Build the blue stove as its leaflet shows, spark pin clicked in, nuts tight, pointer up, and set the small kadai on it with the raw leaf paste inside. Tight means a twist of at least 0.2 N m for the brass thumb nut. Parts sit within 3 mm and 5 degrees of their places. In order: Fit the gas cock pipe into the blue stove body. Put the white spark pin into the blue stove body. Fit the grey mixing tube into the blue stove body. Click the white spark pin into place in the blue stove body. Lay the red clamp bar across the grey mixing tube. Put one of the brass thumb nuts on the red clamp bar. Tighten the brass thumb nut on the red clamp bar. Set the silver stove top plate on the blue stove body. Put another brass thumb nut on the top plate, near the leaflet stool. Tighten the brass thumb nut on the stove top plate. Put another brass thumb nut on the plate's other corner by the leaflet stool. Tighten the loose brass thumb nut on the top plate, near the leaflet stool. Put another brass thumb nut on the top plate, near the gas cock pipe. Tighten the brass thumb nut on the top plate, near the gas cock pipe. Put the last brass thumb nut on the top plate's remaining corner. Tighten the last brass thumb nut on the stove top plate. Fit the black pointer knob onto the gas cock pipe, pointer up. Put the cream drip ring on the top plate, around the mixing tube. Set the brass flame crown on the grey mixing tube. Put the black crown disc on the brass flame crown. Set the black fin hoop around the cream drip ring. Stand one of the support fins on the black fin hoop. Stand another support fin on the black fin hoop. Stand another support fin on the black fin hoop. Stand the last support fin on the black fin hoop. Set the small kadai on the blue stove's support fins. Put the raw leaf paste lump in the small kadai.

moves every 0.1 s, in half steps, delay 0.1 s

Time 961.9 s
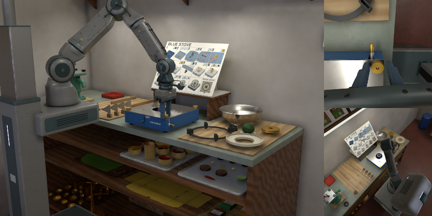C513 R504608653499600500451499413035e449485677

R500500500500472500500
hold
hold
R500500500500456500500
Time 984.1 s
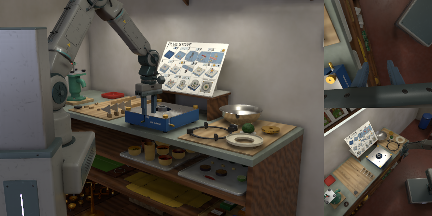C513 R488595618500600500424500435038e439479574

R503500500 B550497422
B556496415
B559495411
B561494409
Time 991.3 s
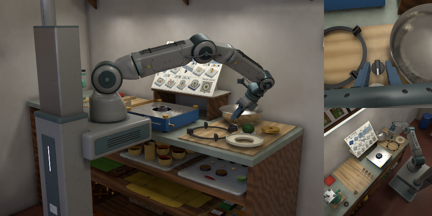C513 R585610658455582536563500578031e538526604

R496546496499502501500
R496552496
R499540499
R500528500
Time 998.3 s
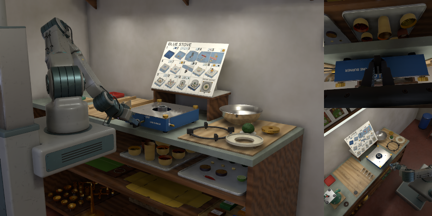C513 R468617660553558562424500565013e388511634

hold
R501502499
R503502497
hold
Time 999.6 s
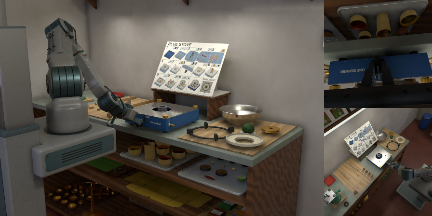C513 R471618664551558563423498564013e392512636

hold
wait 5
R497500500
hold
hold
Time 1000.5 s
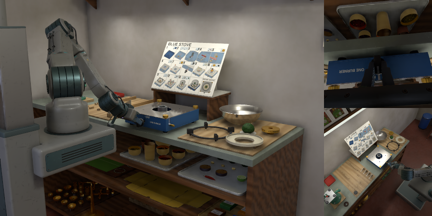C513 R472618665551558563423498564013e392512636

R500500500
R502500504
R507500510
R512500514
R513500515
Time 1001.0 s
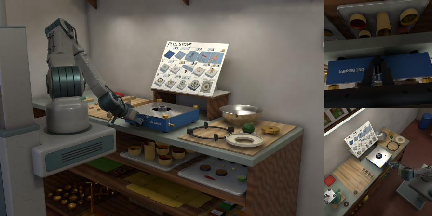C513 R472618666552558563423499564013e392512636

R510500513
R507500510
R504500507
hold
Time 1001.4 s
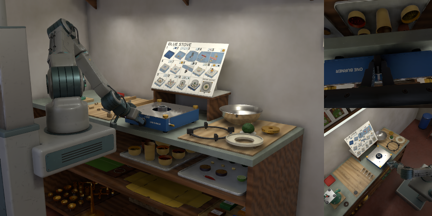C513 R474618668552558563423499564013e394512637

hold
hold
R499500501500500500517
hold
hold
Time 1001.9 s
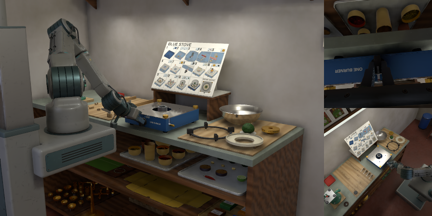C513 R475618669552558563423499564014e394512637

R501500499
R493492487
R477478469
R481470454493506510500
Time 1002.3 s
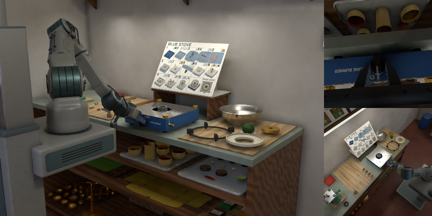C513 R474617668551558563423499564030e393511636

R506472445478516529500
R531482447468522542523
R536490451468520542500
R527498457471518536500
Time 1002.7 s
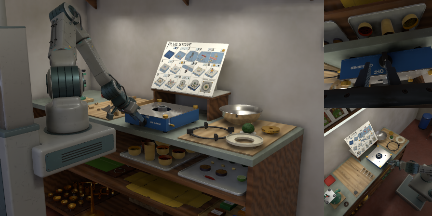C513 R474612658546573551430495571031e403493627

R525500460472516535500
R523500464477516530500
R525498468481516526500
R521498473481514523500
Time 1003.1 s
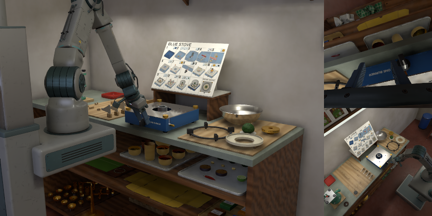C513 R480612649531590530441493580053e429479614

R523496473482512522500
R522496471485512522500e606498430
R526496467484518523500e589506439
R551492447481534532500e593514434
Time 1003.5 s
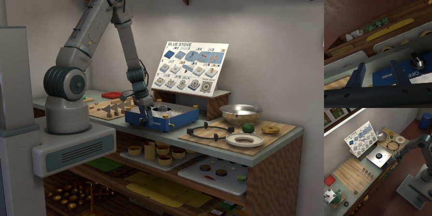C513 R485611643519597516450496586053e452476600

R580488425480552536500
R600488416488564527500
R609488421495568511500
R613486428497568503500
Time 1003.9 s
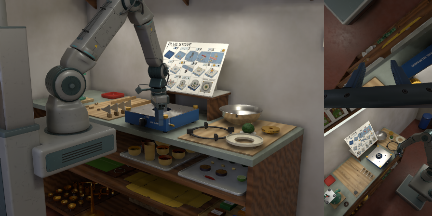C513 R500609630501600501482499598053e469479587

R620486435499568501500
R625488442500568500500
R628488448499568499500
R629486452499564499500
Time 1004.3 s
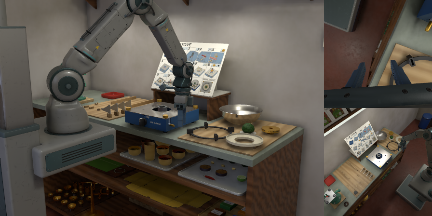C513 R524606616499600501530500595053e477483580

R631488456499560499500
R632488460499556499500
R631490467499550499500
R624500472499544499500
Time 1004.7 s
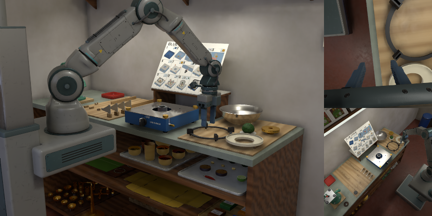C513 R551603606499600500568501573053e487492578

R607516475500538500500
R569536486501524499500
R532546492500512497500
R507532498
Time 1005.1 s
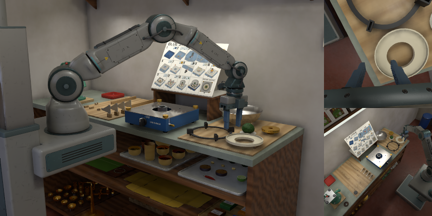C513 R572606601499600500585501552053e498508578

R501512501
hold
hold
hold
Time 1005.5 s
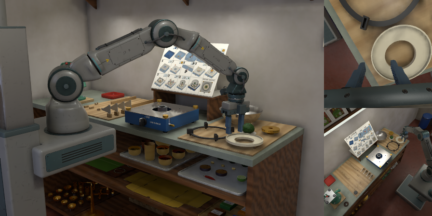C513 R574611601500600500586500551053e499511578

R500504500
R500524500
R500544500
R500548500e510528510
R500542500e509526511
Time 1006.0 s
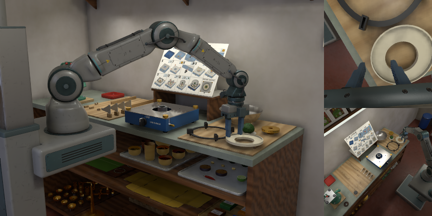C513 R574615601500600500586500551053e500513578

R499528501
R500518500
R500508500
hold
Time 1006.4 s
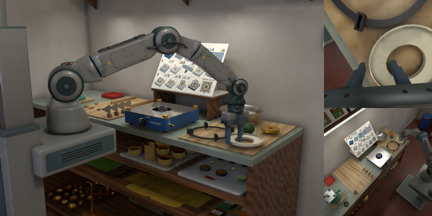C513 R574622601500600500586500551053e502517580

R500500500
R500498500500500500460
R500500500500500500460
R500500500500500500460
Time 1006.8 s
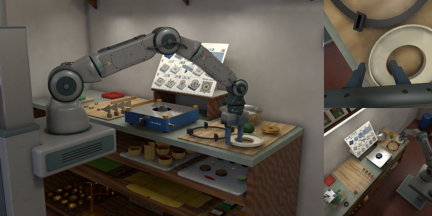C513 R574622601500600500586500551043e502517580

R500500500500500500490
R500500500500500500490
R500500500500500500490
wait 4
R500468500
R496436504500498500500
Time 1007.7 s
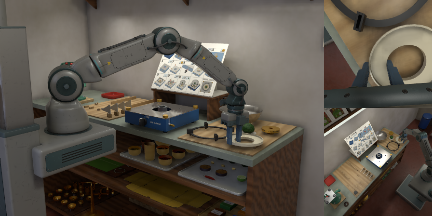C513 R573622601499600500586501551036e502517580

R470430532501492499500
R438450562500486500500
R417468587500480500500
R410476594500478500500
